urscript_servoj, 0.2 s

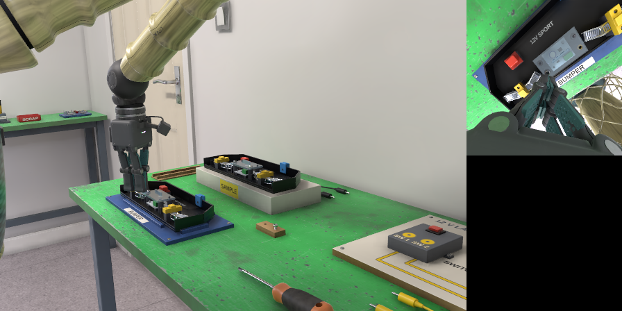R joints 116 11 61 126 100 56 160, 467 117 60, -1 1 -100, -82 -57 0, 0. Torso joints 589. Camera 106 -867 350, 52 83 -22, 84 -54 -4
servoj([2.0171, 0.1929, 1.0730, 2.1907, 1.7439, 0.9858, 2.7992])
rq_move(255)
set_torso([0.589])

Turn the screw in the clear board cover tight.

servoj([2.0170, 0.1948, 1.0730, 2.1911, 1.7435, 0.9867, 2.7981])
